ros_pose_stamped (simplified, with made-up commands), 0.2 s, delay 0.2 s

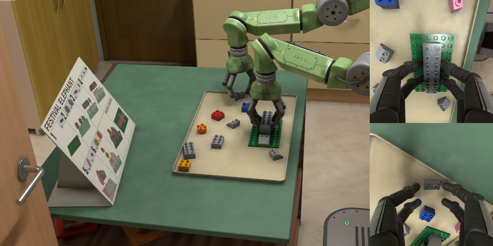R 541 -142 792, -4 6 -100, -84 -54 1, 42, tips 18 -29 146, 18 30 146, -18 29 147, -18 -29 146. L 433 56 808, 0 -1 -100, -100 0 0, 28, tips 18 22 146, 18 -22 146, -18 -21 146, -18 23 146. Base. Camera 263 1584 1762, 23 -82 -53, -97 -23 -7
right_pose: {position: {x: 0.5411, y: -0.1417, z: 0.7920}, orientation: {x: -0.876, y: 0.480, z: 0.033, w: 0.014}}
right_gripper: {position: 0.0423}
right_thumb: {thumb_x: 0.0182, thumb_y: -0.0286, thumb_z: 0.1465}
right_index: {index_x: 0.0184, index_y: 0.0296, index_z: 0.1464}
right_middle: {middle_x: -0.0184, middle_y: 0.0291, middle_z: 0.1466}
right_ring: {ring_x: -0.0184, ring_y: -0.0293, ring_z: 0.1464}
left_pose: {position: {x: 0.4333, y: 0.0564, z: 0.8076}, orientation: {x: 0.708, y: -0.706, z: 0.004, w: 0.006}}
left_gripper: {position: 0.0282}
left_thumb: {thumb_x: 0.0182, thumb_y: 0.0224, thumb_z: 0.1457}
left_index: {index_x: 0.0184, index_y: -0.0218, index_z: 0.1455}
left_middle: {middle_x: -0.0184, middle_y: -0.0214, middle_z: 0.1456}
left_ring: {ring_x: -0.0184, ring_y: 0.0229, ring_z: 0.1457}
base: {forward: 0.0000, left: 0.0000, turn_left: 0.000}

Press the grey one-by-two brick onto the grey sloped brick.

right_pose: {position: {x: 0.5388, y: -0.1376, z: 0.7921}, orientation: {x: -0.874, y: 0.484, z: 0.029, w: 0.014}}
right_gripper: {position: 0.0129}
right_thumb: {thumb_x: 0.0182, thumb_y: -0.0181, thumb_z: 0.1446}
right_index: {index_x: 0.0184, index_y: 0.0166, index_z: 0.1445}
right_middle: {middle_x: -0.0184, middle_y: 0.0158, middle_z: 0.1446}
right_ring: {ring_x: -0.0184, ring_y: -0.0160, ring_z: 0.1444}
left_pose: {position: {x: 0.4319, y: 0.0572, z: 0.8136}, orientation: {x: 0.708, y: -0.706, z: 0.004, w: 0.005}}
left_gripper: {position: 0.0421}
left_thumb: {thumb_x: 0.0182, thumb_y: 0.0325, thumb_z: 0.1456}
left_index: {index_x: 0.0184, index_y: -0.0327, index_z: 0.1455}
left_middle: {middle_x: -0.0184, middle_y: -0.0333, middle_z: 0.1456}
left_ring: {ring_x: -0.0184, ring_y: 0.0327, ring_z: 0.1457}
